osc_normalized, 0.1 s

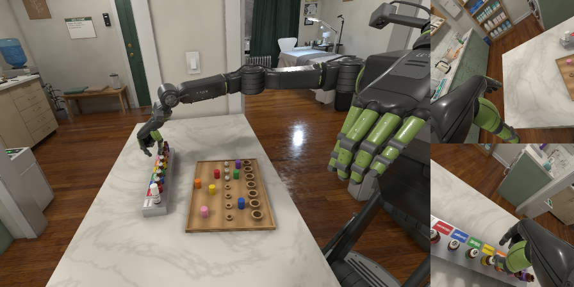R 685 -454 106, -9 4 -99, 91 -41 -10, 11, tips 15 28 124, 15 65 126, 6 44 73, -10 40 66, -21 40 59. L 448 129 335, 0 0 -100, -100 0 0, 96, tips 15 12 123, 21 -106 124, 4 -106 125, -13 -107 122, -28 -104 102. Base. Camera 746 290 511, -33 -81 -48, -91 41 -6

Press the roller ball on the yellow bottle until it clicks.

[-0.009, 0.001, -0.027, 0.004, 0.003, 0.001, 0.75, 0.000, -0.007, 0.000, 0.000, 0.000, 0.000, 0.000, 0.000, 0.000, 0.000, 0.000, 0.000, 0.000, 0.000, 0.000, -0.003, 0.002, 0.001, 0.000, 0.000, 0.000, -1.00, 0.000, 0.000, 0.000, 0.000, 0.000, 0.000, 0.000, 0.000, 0.000, 0.000, 0.000, 0.000, 0.000, 0.000, 0.000, 0.000, 0.000, 0.000]
